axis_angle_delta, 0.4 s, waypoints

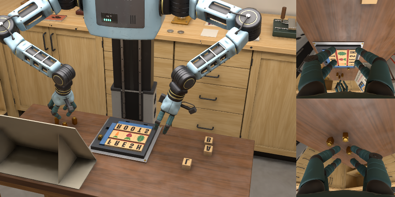R 270 -223 80, -25 -23 -94, 67 -74 0, 23, tips 18 -19 131, 19 20 131, -19 20 131, -19 -20 131. L 350 214 129, -2 -31 -95, 100 -9 1, 45, tips 19 31 131, 19 -31 131, -19 -31 131, -19 31 131. Base. Camera 1584 391 991, -84 -16 -51, -19 98 0

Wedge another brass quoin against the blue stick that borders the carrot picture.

right position: 0.0 -0.1 -4.0; rotation: 0.03 0.09 1.00 2.1; index: 0.0 -0.1 0.0; middle: 0.0 0.0 0.0; ring: 0.0 0.0 0.0
left position: 0.0 0.0 0.0; gripper: 4.6; index: 0.0 0.0 0.0; middle: 0.0 0.0 0.0; ring: 0.0 0.0 0.0
base: 0.0 0.0 0.0
